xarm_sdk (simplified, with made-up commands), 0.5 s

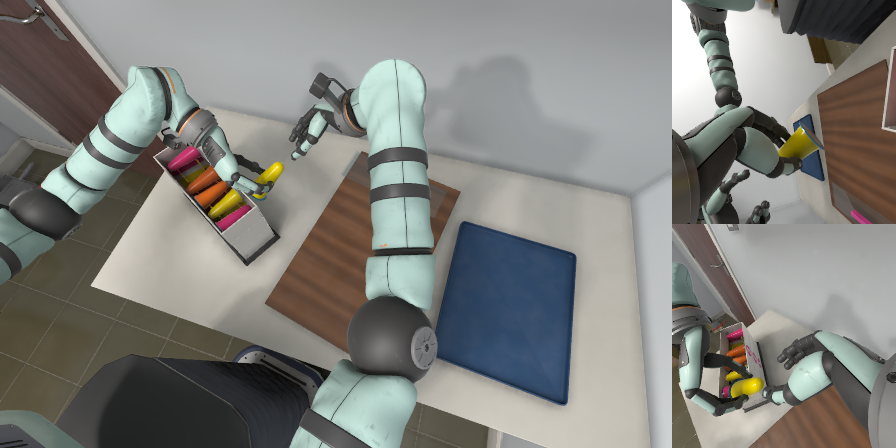R 575 -7 345, -59 51 -62, 79 50 -35, 38, tips 13 15 105, 18 65 106, 3 65 105. L 517 42 294, 41 -48 -78, 70 71 -8, 23, tips 13 -22 105, 18 -58 106, 3 -58 105. Base. Camera 304 -234 760, 36 22 -91, 43 -90 -5
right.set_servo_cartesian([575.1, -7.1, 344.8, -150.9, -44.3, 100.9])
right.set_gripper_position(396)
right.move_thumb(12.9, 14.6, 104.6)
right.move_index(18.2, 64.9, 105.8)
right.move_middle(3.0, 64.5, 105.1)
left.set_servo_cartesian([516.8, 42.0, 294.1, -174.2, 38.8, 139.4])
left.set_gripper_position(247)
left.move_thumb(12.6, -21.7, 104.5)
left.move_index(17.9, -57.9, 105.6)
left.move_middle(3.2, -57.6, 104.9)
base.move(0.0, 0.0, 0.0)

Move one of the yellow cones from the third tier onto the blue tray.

right.set_servo_cartesian([550.0, 9.8, 322.8, -153.6, -44.0, 101.0])
right.set_gripper_position(271)
right.move_thumb(13.0, 19.5, 104.6)
right.move_index(18.2, 58.9, 105.8)
right.move_middle(3.1, 59.5, 105.1)
left.set_servo_cartesian([516.8, 42.1, 294.3, -174.2, 38.8, 139.4])
left.set_gripper_position(90)
left.move_thumb(13.5, -33.6, 101.6)
left.move_index(17.9, -49.0, 103.3)
left.move_middle(3.3, -54.1, 103.9)
base.move(0.1, -0.1, 0.0)
